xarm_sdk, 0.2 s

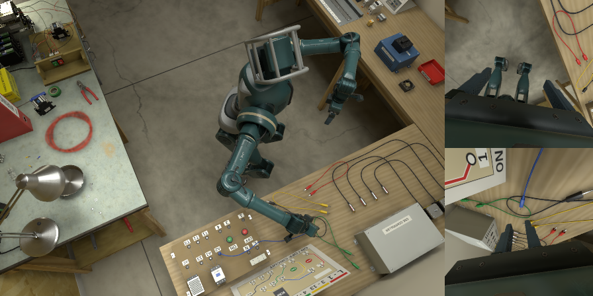R 426 -519 106, 49 30 -82, -85 36 -39, 26. L 352 -14 249, 0 0 -100, 0 -100 0, 110. Base. Camera 119 -884 1532, -13 37 -92, 94 34 1
right.set_servo_cartesian([425.8, -519.1, 105.7, -154.7, 25.6, -101.2])
right.set_gripper_position(199)
left.set_servo_cartesian([352.0, -14.3, 249.2, 180.0, 0.0, 0.0])
left.set_gripper_position(850)
base.move(0.0, 0.0, 0.0)

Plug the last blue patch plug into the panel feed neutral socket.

right.set_servo_cartesian([434.0, -522.6, 89.1, -161.3, 36.4, -111.6])
base.move(0.3, 0.1, 0.0)
